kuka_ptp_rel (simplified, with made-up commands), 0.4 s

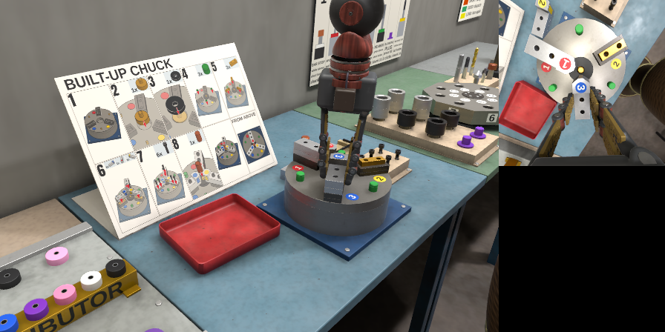R joints -35 8 34 106 0 32 -98, 415 271 131, 0 0 -100, -74 -68 0, 32. Torso joints 204. Camera -93 780 507, 75 -47 -47, -53 -85 1

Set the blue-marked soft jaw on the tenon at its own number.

PTP_REL {A1 0.09, A2 -0.01, A3 -0.28, A4 -0.15, A5 0.31, A6 0.79, A7 0.05}
GRIP(41.8)
